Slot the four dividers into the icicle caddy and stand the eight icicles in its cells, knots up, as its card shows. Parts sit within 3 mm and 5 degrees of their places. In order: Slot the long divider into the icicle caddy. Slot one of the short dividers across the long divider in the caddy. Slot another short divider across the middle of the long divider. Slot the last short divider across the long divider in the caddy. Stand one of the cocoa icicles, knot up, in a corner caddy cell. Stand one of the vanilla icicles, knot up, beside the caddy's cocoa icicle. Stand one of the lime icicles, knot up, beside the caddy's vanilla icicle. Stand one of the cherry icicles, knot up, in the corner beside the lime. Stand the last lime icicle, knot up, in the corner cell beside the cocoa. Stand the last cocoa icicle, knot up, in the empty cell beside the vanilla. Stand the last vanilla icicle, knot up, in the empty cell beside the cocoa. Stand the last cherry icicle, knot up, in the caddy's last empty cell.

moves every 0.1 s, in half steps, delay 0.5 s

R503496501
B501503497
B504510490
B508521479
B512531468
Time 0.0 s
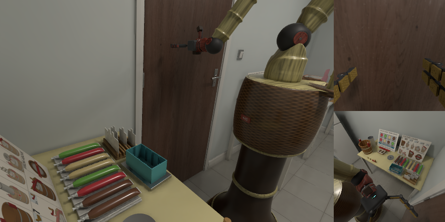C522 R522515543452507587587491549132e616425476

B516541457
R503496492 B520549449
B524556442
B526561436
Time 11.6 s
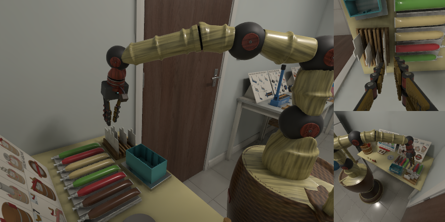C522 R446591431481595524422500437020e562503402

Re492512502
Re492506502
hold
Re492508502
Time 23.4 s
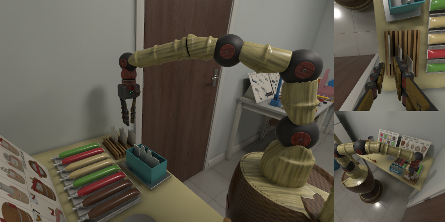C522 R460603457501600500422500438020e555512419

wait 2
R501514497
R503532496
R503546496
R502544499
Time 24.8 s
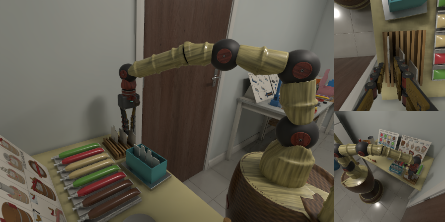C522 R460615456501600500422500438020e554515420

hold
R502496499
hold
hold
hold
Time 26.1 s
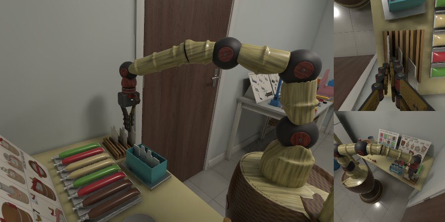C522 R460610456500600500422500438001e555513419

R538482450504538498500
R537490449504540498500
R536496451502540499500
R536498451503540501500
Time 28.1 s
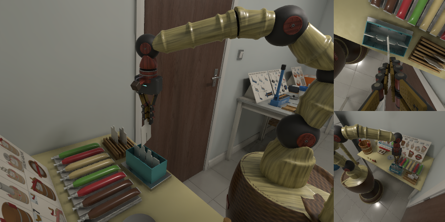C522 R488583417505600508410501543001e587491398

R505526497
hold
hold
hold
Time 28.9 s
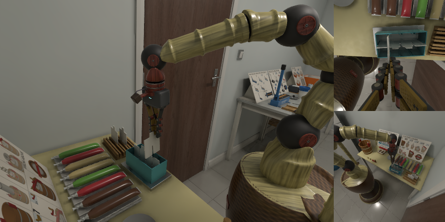C522 R496590405508599508428500569001e591491395

hold
hold
hold
R505500502
R505504502497500499500
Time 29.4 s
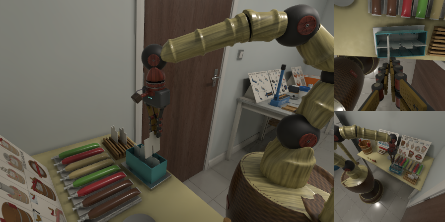C522 R496590405508599508428500569001e591491395

R505510502
R504514503
R504516503
R503514501
R501512502
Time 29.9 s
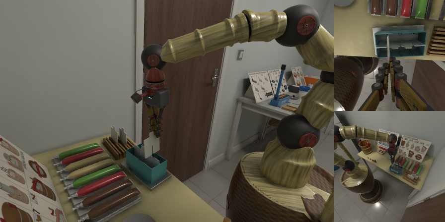C522 R496590406508599508428500569001e591491395

R500508500
R499506498
R499502498
R503502501497500504500
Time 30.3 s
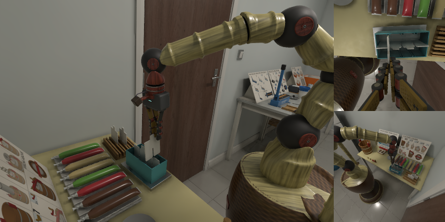C522 R497593406509599507428501569001e590492396

R504502505495500507500
R507506505493500508500
R507508505493500508500
R507512505492500506500
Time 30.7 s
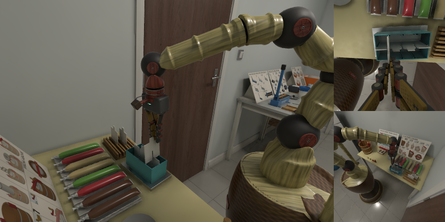C522 R496596405509599507428501569001e589492396

R506514508492500506500
R505518506
R506522504
R504524500
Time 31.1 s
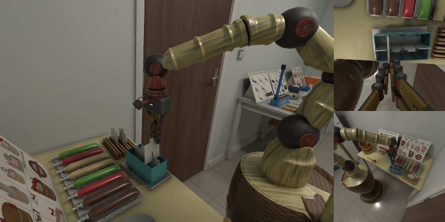C522 R497597406505600504428501569001e591492396

R503528501
R504532503
R504536503
R503536501
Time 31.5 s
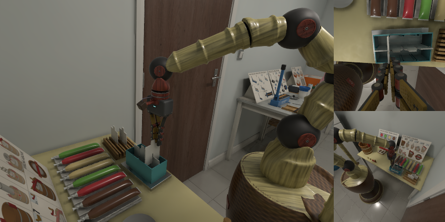C522 R498600407502600499428502569001e594493397

R503530501
R503520501
R504512503
hold
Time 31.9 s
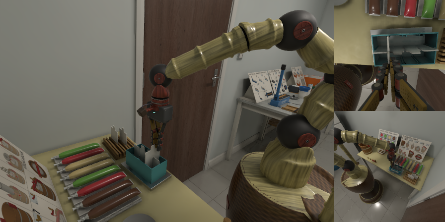C522 R498606407502600500428501569001e592494397

Re510528497
R503500501
hold
Re504516498
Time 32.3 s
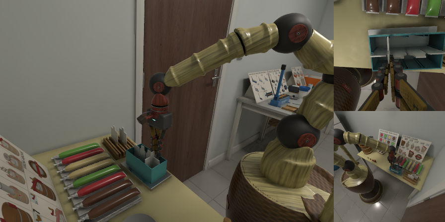C522 R498613407502600500428502569001e590496397

R503500501500500500500
hold
hold
R503500501500500500510
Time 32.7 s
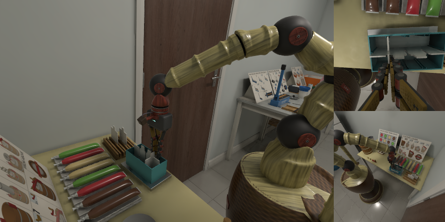C522 R498614407501600499428501569001e590498397

R503500501500500500508
hold
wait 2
R503500501
hold
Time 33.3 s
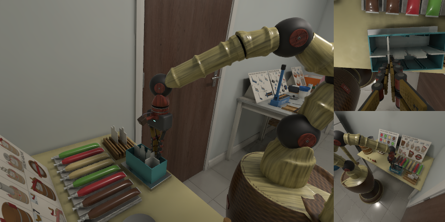C522 R498614407501600499428501569001e591499397

hold
R503472501e506498499
R502442504500500500506e513490500
R491414513500492500500e512484501
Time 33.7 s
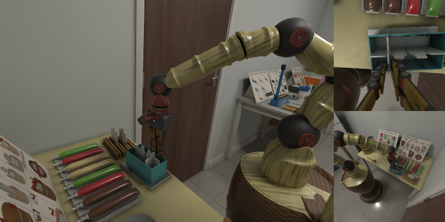C522 R498614407501600500428501569013e591499397

R483416524500482500500
R467446538500470500500
R456482548500464500500
R452502552499460498500
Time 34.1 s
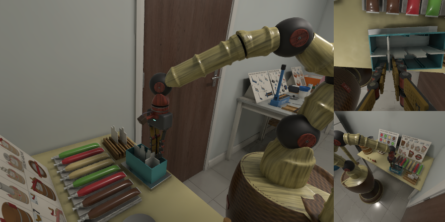C522 R498611407501600500428501569014e591499397

R451504555500458500500
R455502553501458502500
R455500553499458503500
R455500553499458503500
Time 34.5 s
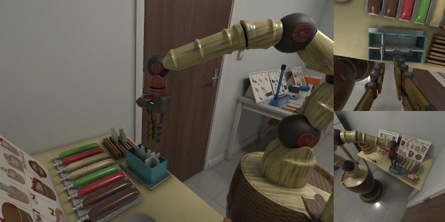C522 R493598412501600500419501558020e592496398

R453502554501460502500
R454504551501460502500
R454502551501460502500
R454502551501458502500
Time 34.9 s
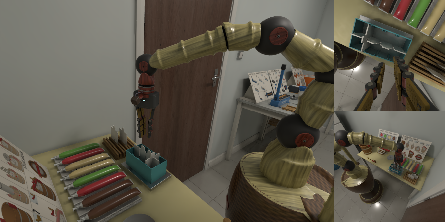C522 R483599423501600500405501532020e581498402

R453500554501458502500
R453502554501458502500
R452502552501460502500
R454502551501460502500
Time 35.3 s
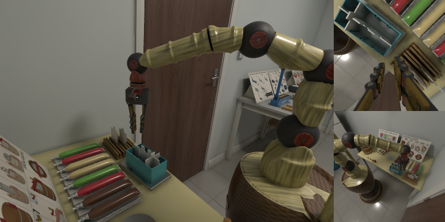C522 R473600433501600499400501504020e571502407

R456502550501460502500
R456502550501460502500
R458502547501464502500
R466500536501470502500
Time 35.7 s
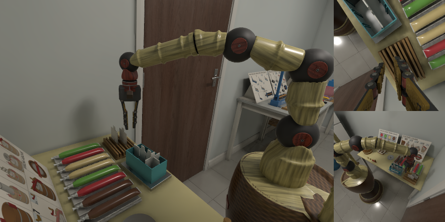C522 R463601444501600499403501474020e561506413

R478500524501480502500
R490496512501490502500
R498496505501496502500
hold
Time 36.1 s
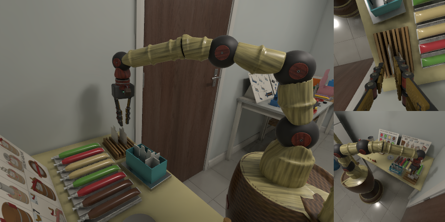C522 R453602454501600499414501449020e551513419

Re496518500
hold
hold
R502494499
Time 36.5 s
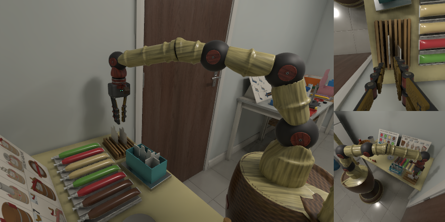C522 R448602459501600499421500438020e546517422

hold
hold
R503494496
hold
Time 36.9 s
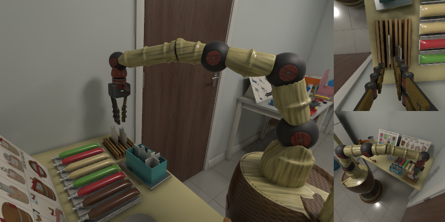C522 R449603459501600500422500438020e546517422

hold
hold
R502514499
R502532499
R504546498
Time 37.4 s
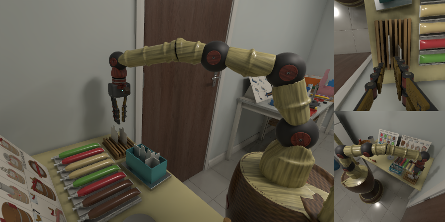C522 R449603459501600500421500438020e546517422

R503546501
R503540501
R504532498
R502516499
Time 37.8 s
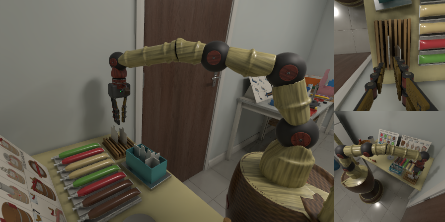C522 R449604458500600500421500438020e546517422

hold
hold
R504494498500500500480
R504496498
